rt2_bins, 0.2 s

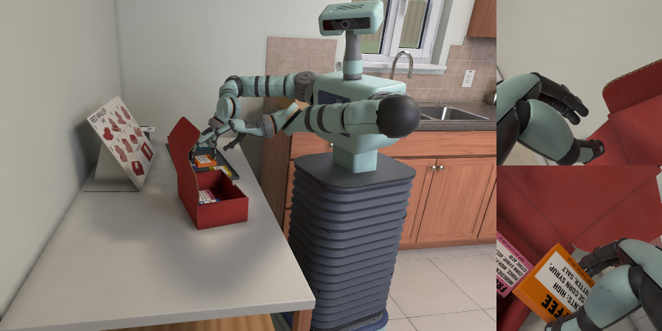R 534 -140 920, 0 0 -100, 100 2 0, 63, tips 13 3 105, 18 77 106, 3 78 105. L 564 136 1065, 58 -34 -74, -81 -19 -55, 30, tips 13 -18 104, 17 -61 105, 3 -61 105. Base. Camera 860 999 1359, -38 -85 -36, -92 39 5

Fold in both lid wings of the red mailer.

0 138 165 126 127 127 125 104 128 128 128 128 128 128 128 128 128 125 151 124 108 147 121 161 128 128 128 128 128 128 128 128 128 128 128 128
